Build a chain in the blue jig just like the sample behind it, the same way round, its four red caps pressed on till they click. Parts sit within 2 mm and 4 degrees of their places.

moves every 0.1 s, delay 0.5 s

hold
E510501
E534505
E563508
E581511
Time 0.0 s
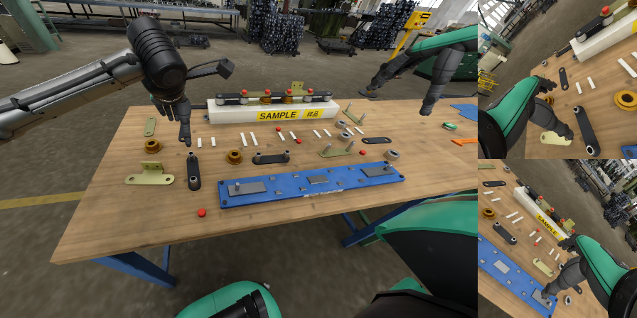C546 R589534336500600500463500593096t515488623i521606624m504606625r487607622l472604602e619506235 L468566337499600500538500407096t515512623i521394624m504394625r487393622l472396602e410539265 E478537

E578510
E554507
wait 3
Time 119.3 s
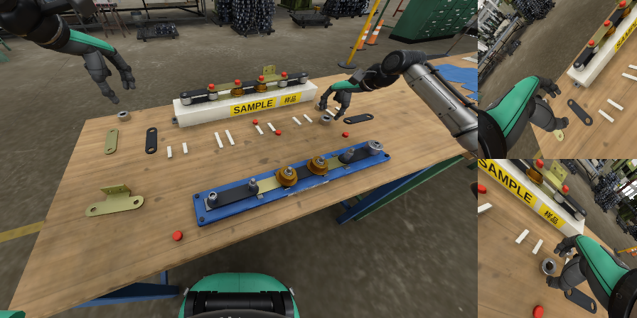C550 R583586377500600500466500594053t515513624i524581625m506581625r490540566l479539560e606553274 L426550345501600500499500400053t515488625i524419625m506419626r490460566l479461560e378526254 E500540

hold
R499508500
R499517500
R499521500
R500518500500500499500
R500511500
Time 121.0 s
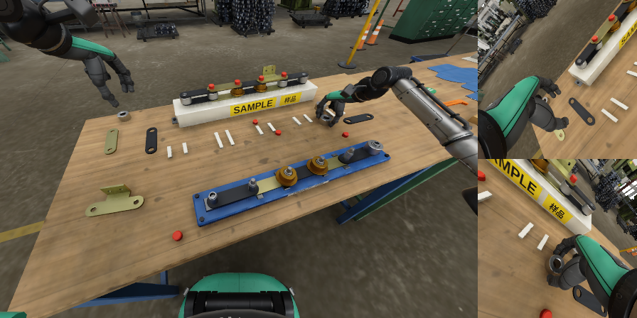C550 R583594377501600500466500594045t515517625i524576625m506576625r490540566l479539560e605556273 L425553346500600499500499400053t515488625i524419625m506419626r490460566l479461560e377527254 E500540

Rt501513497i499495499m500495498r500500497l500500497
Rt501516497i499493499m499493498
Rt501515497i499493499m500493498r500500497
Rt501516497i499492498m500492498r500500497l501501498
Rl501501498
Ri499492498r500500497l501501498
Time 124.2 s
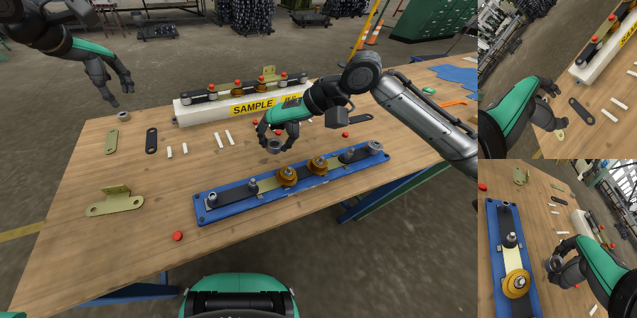C550 R521576324501600501408501539035t515521624i524571625m506571625r490542556l478542551e608557270 L425553346500600499500499400053t515488625i524419625m506419626r490460566l479461560e377527254 E500540

R462496466500485501500
R467498471499487501500
R472501476500490500500
R482507485500493500500
R491511492e496503500
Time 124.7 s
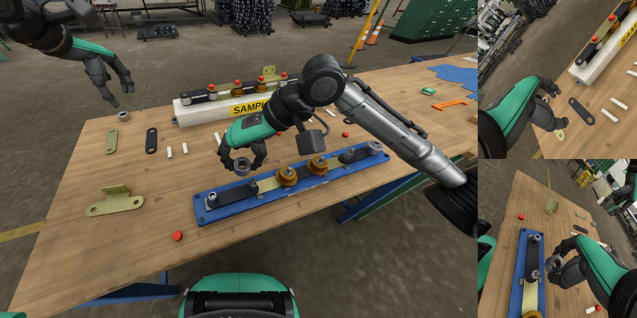C550 R500574305501600501401501510035t515521624i524571625m506571625r490542556l478542551e597560279 L425553346500600499500499400053t515488625i524419625m506419626r490460566l479461560e377527254 E500540

R497508497e502502498
hold
hold
hold
hold
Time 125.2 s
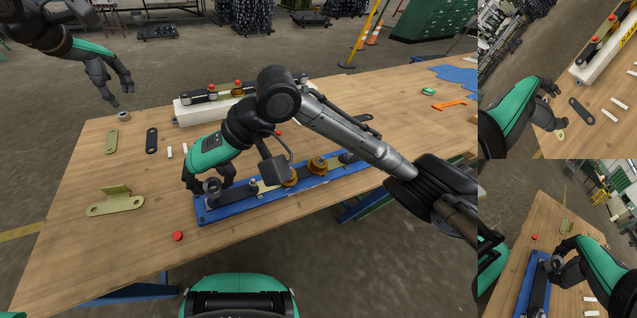C550 R485577293501600500400501491035t515521624i524571625m506571625r490542556l478542551e584563286 L425553346500600499500499400053t515488625i524419625m506419626r490460566l479461560e377527254 E500540

R500503500
R500507500500499499500
R499508500
R499508500
R500510500
R501513500
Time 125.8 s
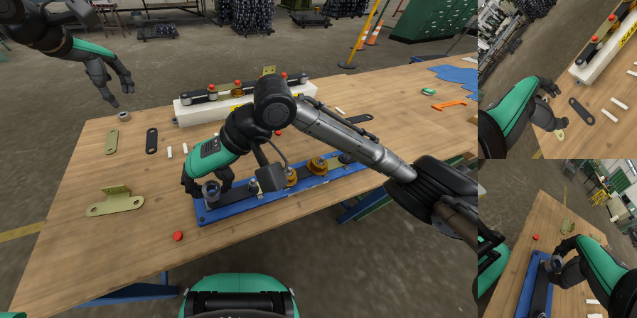C550 R485578293501600500400501491035t515521624i524571625m506571625r490542556l478542551e584563285 L425553346500600499500499400053t515488625i524419625m506419626r490460566l479461560e377527254 E500540

R500515500
R500514500
R500508499
hold
hold
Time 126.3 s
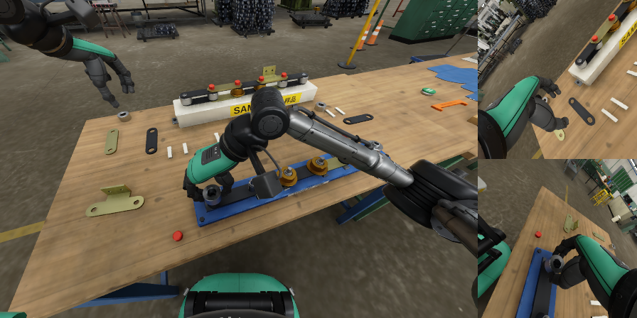C550 R485583293501600500400501490035t515521624i524571625m506571625r490542556l478542551e584565284 L425553346500600499500499400053t515488625i524419625m506419626r490460566l479461560e377527254 E500540

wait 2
R500501500t501508499i500496500m500496499
Rt500499500i500499500m500499500
Ri500501500m500501500
Rt500499500i500502500m500502500
Rt500499500i500503500m500503500
Rt500498500i500503500m500503500
Rt500493500i500507500m500507500r500500503l500499503
Rt500494500r500499504
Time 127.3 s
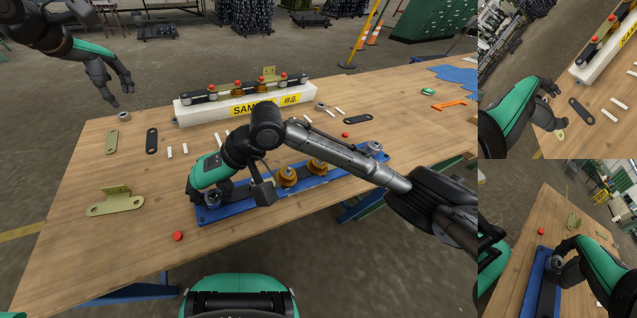C550 R485588293501600500400501490037t515520624i524571625m506572625r490542556l478542551e585567283 L425553346500600499500499400053t515488625i524419625m506419626r490460566l479461560e377527254 E500540

Ri500505500r500497504l501498506
Rm500502500r500499505l500499503
Rl500500503
Rr500500504l500500502
Rr500500502
Rr500500502
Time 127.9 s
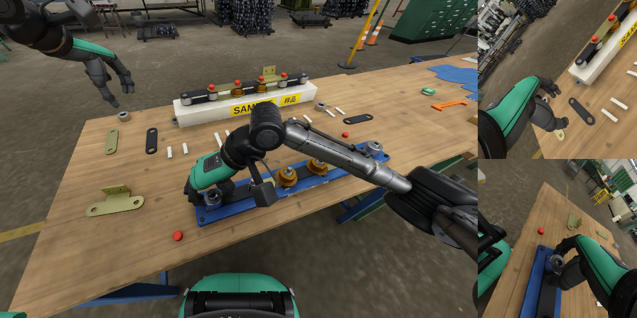C550 R485588293501600500400501490050t515514624i524579625m506579625r490542558l478541553e585567283 L425553346500600499500499400053t515488625i524419625m506419626r490460566l479461560e377527254 E500540

Rr500500502l500500501
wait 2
R500491500 L495503505500501500500
R501482500499501500500l501499501 L489506510
R503473501500502500500 L484511515500502500500
R507469503500504500500 L479514519500503500500
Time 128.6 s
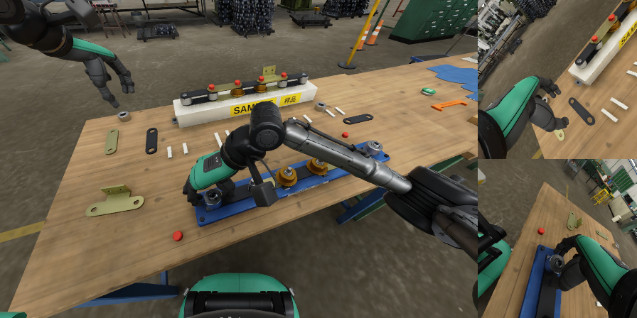C550 R485588293501600500400501490053t515512624i524581625m506581625r490540566l478540558e585567283 L425553346500600499500499400053t515488625i524419625m506419626r490460566l479461560e377527254 E500540

R517472509500508500500 L474517524501503500500
R527479515500513500500 L471519528501504500500e503502507
R534485519500517500500 L469521530500504500500
R537488521500518500500 L467521531500504500500
R538490522500519500500 L467522531501504500500
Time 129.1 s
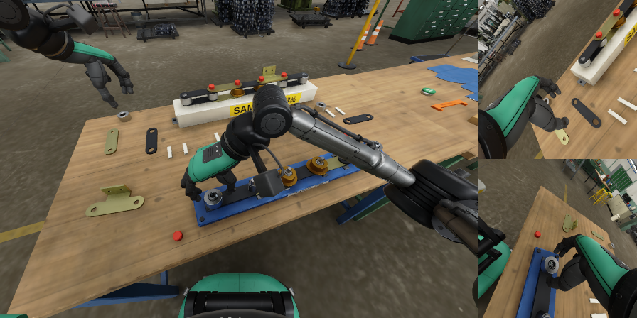C550 R486580293501600500400501492053t515512624i524581625m506581625r490540566l479539560e585565284 L420556351500600499497499400053t515488625i524419625m506419626r490460566l479461560e377527255 E500540

R537491521500519500500e529488481 L466522531501504501500
R537490521500519500500e527487480 L468522530501504501500
R537489521500519500500 L471522528501504500500
R538490521500519499500 L477522522501503500500
R538491521500519499500 L483523516
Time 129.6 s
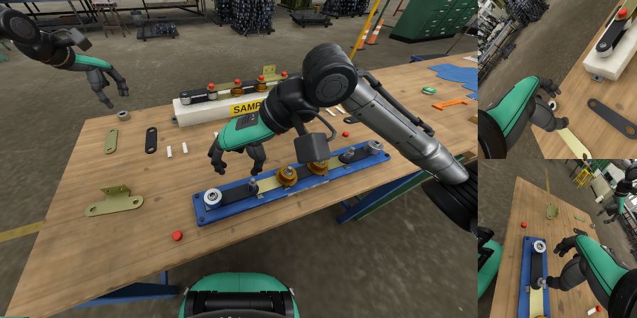C550 R501570302501600500402501519053t515512624i524581625m506581625r490540566l479539560e595559280 L404566366501600498490498401053t515488625i524419625m506419626r490460566l479461560e380529260 E500540

R538490522500519500500 L490520509501501501500
R537490521500519500500 L495516504
R537490521500519499500 L498508501
R537490521501519499500 L499503500
R537489521501519500500 L500500500
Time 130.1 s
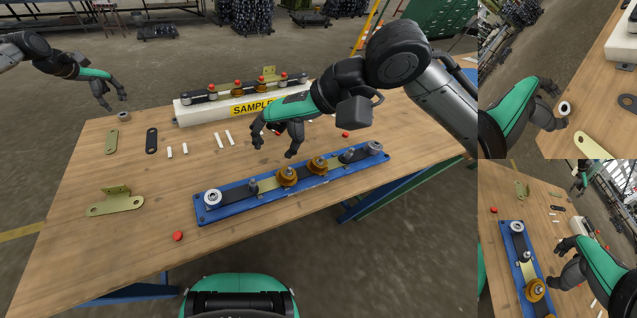C550 R521565314501600500415501552053t515512624i524581625m506581625r490540566l479539560e609553270 L389578380501600499483499401053t515488625i524419625m506419626r490460566l479461560e389533273 E500540

R538490521500519500500
R538490522500519500500
R538490522500519500500
R537490521501519500500
R537489521501519499500
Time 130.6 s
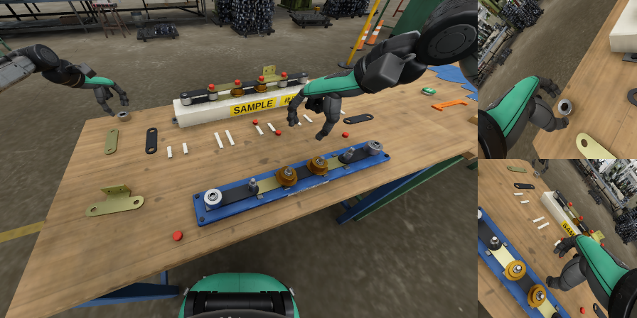C550 R541560325500600500438500579053t515512624i524581625m506581625r490540566l479539560e617548262 L387584382500600500482500402053t515488625i524419625m506419626r490460566l479461560e391536276 E500540

R536489521500518499500
R535491520500517500500
R531494517501516500500e501494500
R526497514501513499500
R517504510500509499500
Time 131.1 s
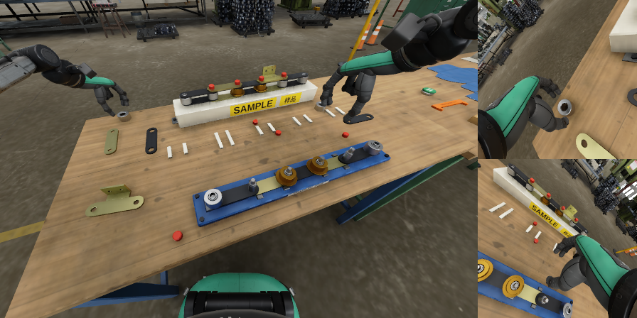C550 R561555337500600500469500595053t515512624i524581625m506581625r490540566l479539560e620544258 L387584382500600500482500402053t515488625i524419625m506419626r490460566l479461560e391536276 E500540

R509510506500505500500
R504509502
R501503500
hold
hold
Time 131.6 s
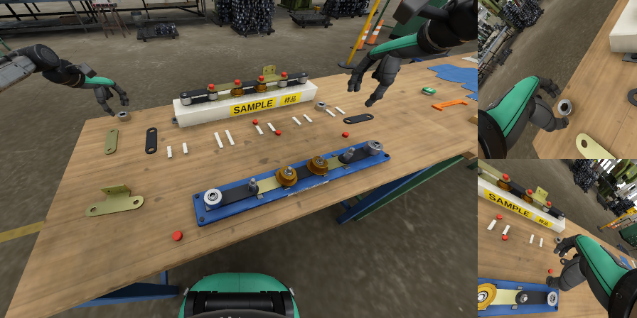C550 R577551346500600500496500600053t515512624i524581625m506581625r490540566l479539560e620542258 L387584382500600500482500402053t515488625i524419625m506419626r490460566l479461560e391536276 E500540

L500505500
L500510501
L500514501499500500500
L500516501
L500515501
L500511500
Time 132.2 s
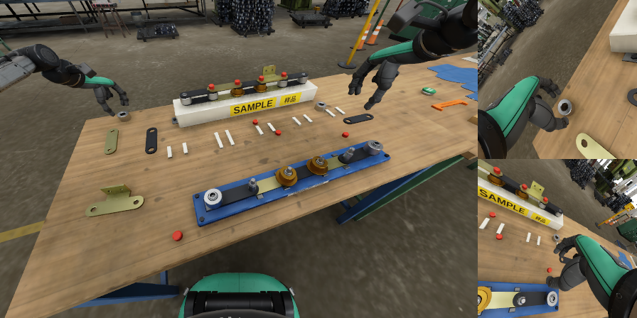C550 R579554347500600500499500600053t515512624i524581625m506581625r490540566l479539560e620543258 L387584382500600500482500402053t515488625i524419625m506419626r490460566l479461560e391536276 E500540

L500506500
hold
L500499500
Lt500497500i500503500m500503500
Lt500495500i500505500m500506500
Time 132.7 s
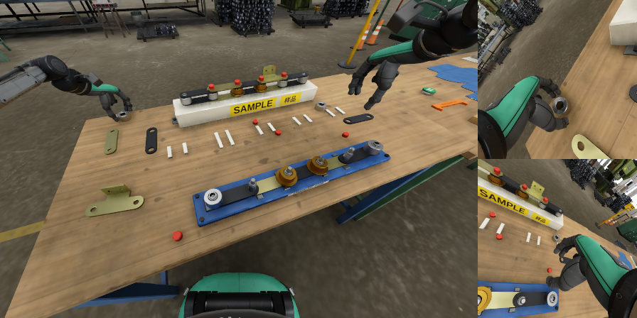C550 R579554347500600500499500600053t515512624i524581625m506581625r490540566l479539560e620543258 L387591383500600499482499402053t515488625i524419625m506419626r490460566l479461560e393539277 E500540

Li500505500
Lt500495500i500505500m500506500
Lt500496500i500505500m500506500
Lt500496500i500505500m500506500
Lt500496500i500505500m500501499
Lt500500499i500505500
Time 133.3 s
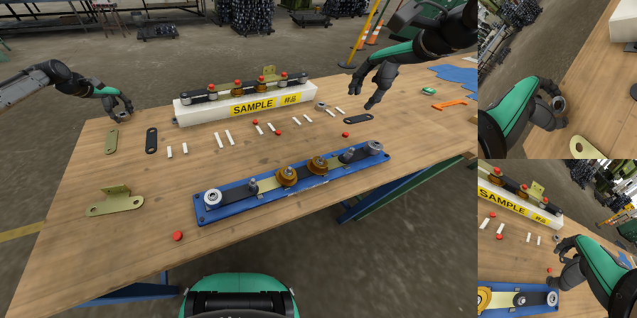C550 R579554347500600500499500600053t515512624i524581625m506581625r490540566l479539560e620543258 L387593383500600499482499402049t515485625i524422625m506421626r490460566l479461560e393539277 E500540

Lt500495499i499501500m500504499
Lt501489498i499504499m500507499r500500497l500500498
Lt501489499i499503499
Lt501489498i500504499r500500497l501500497
Lt501488498m500506498r500500497l501499497
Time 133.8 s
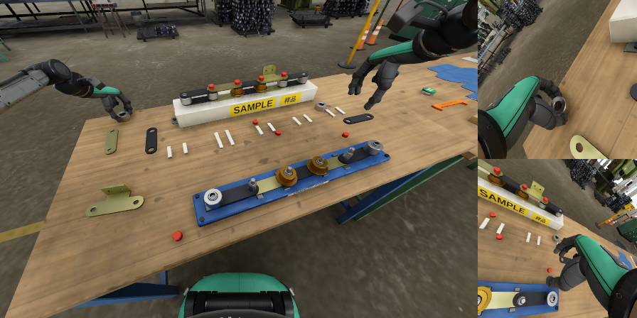C550 R579554347500600500499500600053t515512624i524581625m506581625r490540566l479539560e620543258 L387592383500600499482499402037t515481625i524428625m506428626r490460566l479461560e393539277 E500540

Li499505499r500500497
Lr500500497l500500498
L500499500t501487498m500507498r500500497l500500498
L500495500l500500498
L500489500r500499497l500499498
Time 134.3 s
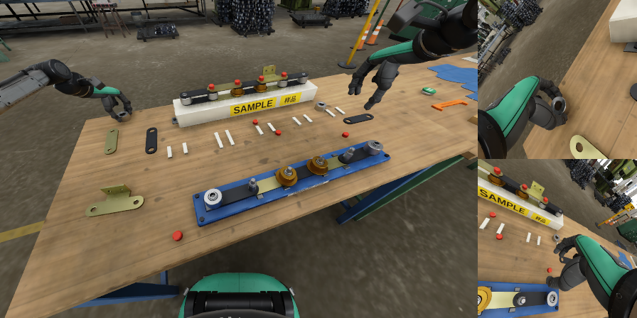C550 R579554347500600500499500600053t515512624i524581625m506581625r490540566l479539560e620543258 L387592383500600499482499402035t515480624i524429625m506429626r490460563l479461557e393539277 E500540

L501480499500501499500t501486497i500506499l500499498
L504475497500502499500t501484496i499507498m499508497
L514476490500504500500r499499499l500499499e488489488
L526481483500508501500l500499499e483490481
L536487476500511500500r499499499e481494477
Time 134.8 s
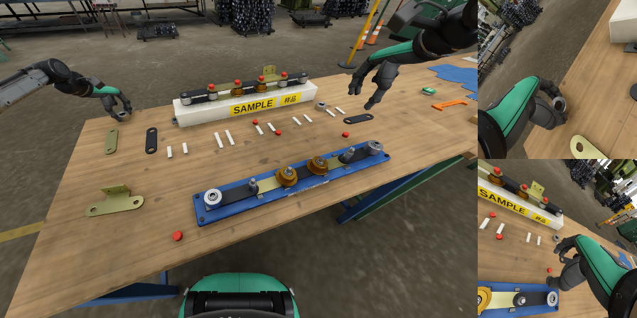C550 R579554347500600500499500600053t515512624i524581625m506581625r490540566l479539560e620543257 L387592383500600499482499402035t515479625i523429625m507429625r491460559l479460554e393539277 E500540

L542491471500513499500
L545494468500514500500
L547493469500515500500t500485497i500507499r500498499
L547494469500515499500
L547494468500514499500
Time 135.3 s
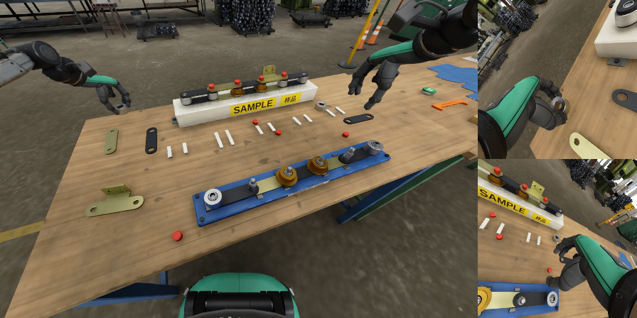C550 R579554347500600500499500600053t515512624i524581625m506581625r490540566l479539560e620543258 L395582378500600499474499403035t515479624i523429625m506429625r490459557l478459552e389535272 E500540

L547494468499514499500
L547494468499515500500e497496495
L547494468499515500500e498496496
L547493468500515499500e499498498
L548494468500515499500e501499502
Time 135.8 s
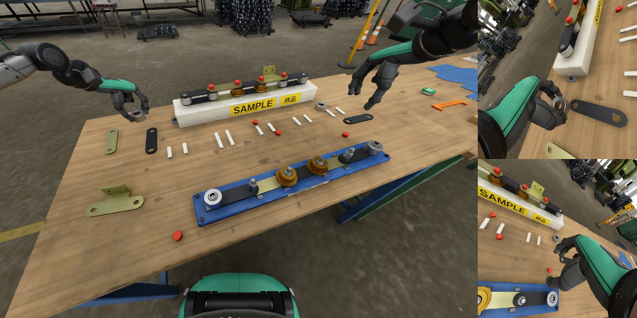C550 R579554347500600500499500600053t515512624i524581625m506581625r490540566l479539560e620543258 L418579361500600500451500413035t515479624i524429625m506429625r490457556l478458551e381534262 E500540

L547495468500514500500e502500504
L547494469500514500500e503499506
L547493469499514499500e506498511
L547493468499515499500e507498513
L547494468500515500500
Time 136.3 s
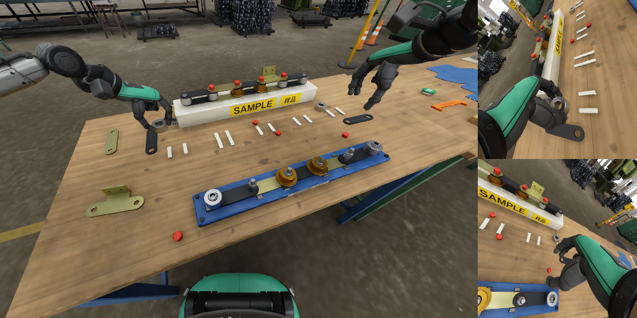C550 R579554347500600500499500600053t515512624i524581625m506581625r490540566l479539560e620542258 L443576344500600500430500429034t515479624i524429625m506429625r490457556l478458551e379533258 E500540

L547494469500514500500
L547494468500514499500
L547494468500514499500
L546494468500514499500e521497524
L546494469500514500500e523495525
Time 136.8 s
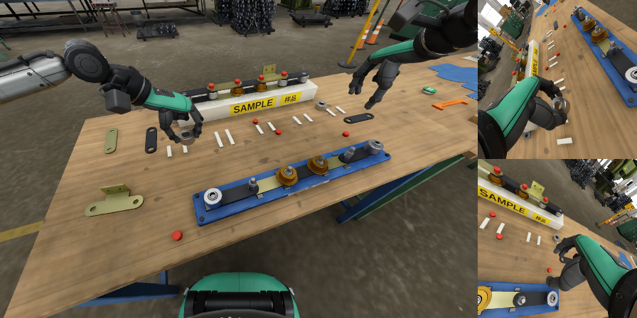C550 R579554347500600500499500600053t515512624i524581625m506581625r490540566l479539560e620542258 L467573327499600500414499450034t515479624i524429625m506429625r490457556l478458551e381532262 E500540

L544494470499514500500e525495525
L539497473499512499500e524497522
L532500478500509499500
L520506486500506499500
L511510492500504500500
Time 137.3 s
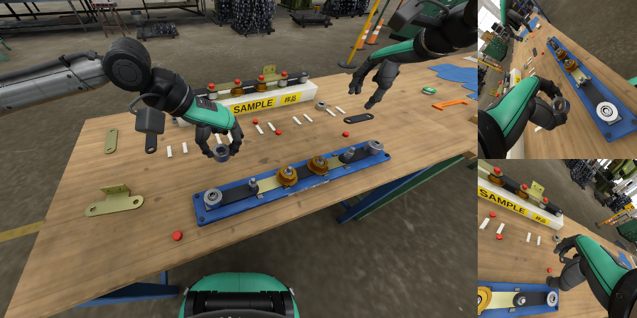C550 R579554347500600500499500600053t515512624i524581625m506581625r490540566l479539560e620543258 L491570311499600500404499473034t515479624i524429625m506429625r490457556l478458551e389532273 E500540

L504508496
hold
hold
hold
hold
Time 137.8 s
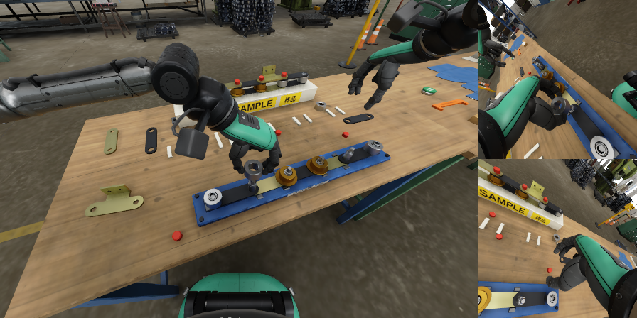C550 R579554347500600500499500600053t515512624i524581625m506581625r490540566l479539560e620543258 L508571300499600500400499491034t515479624i524429625m506429625r490457556l478458551e401531284 E500540

L499502500t499485497m501509497
L499504500500500502500
L499506499
L499506499500500502500
L499508499
L499508500
L500511500
